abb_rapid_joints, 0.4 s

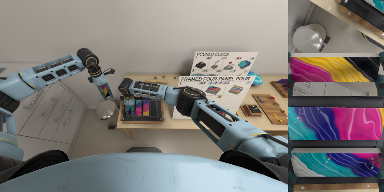R joints 61 -6 -89 62 64 -81 -111, 426 94 33, -4 1 -100, -100 -1 4, 112, tips 19 -66 131, 19 67 130, -19 66 130, -19 -65 130. L joints 78 54 -86 102 -98 86 -104, 479 241 166, 0 0 -100, -88 -48 0, 112, tips 18 65 131, 19 -68 129, -19 -68 130, -19 65 131. Torso joints 761. Base. Head 0 57. Camera 124 3 647, 54 0 -84, 0 -100 0
T_ROB_R: MoveAbsJ [60.9,-5.9,-88.8,62.0,64.3,-80.6,-111.1], vmax, fine, tool0;
T_ROB_R: g_MoveTo 111.7;
T_ROB_R: Set_thumb [18.6,-66.0,130.5];
T_ROB_R: Set_index [18.6,67.4,129.8];
T_ROB_R: Set_middle [-18.6,65.8,130.0];
T_ROB_R: Set_ring [-18.6,-65.2,129.8];
T_ROB_L: MoveAbsJ [77.8,54.5,-85.5,101.6,-98.3,85.9,-104.0], vmax, fine, tool0;
T_ROB_L: g_MoveTo 111.7;
T_ROB_L: Set_thumb [18.1,64.5,130.9];
T_ROB_L: Set_index [18.6,-68.1,129.4];
T_ROB_L: Set_middle [-18.6,-67.9,129.8];
T_ROB_L: Set_ring [-18.6,65.1,130.8];
Set_torso [760.8];
Set_base [0.0,0.0,0.0];
Set_head [0.1,57.3];

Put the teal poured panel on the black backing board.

T_ROB_R: MoveAbsJ [60.7,-7.5,-89.1,59.1,64.2,-80.4,-112.0], vmax, fine, tool0;
T_ROB_R: g_MoveTo 102.1;
T_ROB_R: Set_thumb [18.6,-56.8,133.5];
T_ROB_R: Set_index [18.6,53.5,133.9];
T_ROB_R: Set_middle [-18.6,36.9,135.0];
T_ROB_R: Set_ring [-18.6,-37.2,134.8];
T_ROB_L: g_MoveTo 101.7;
T_ROB_L: Set_thumb [18.1,52.1,133.9];
T_ROB_L: Set_index [18.6,-46.7,135.1];
T_ROB_L: Set_middle [-18.6,-47.3,135.4];
T_ROB_L: Set_ring [-18.6,48.9,135.0];
Set_head [0.2,57.3];
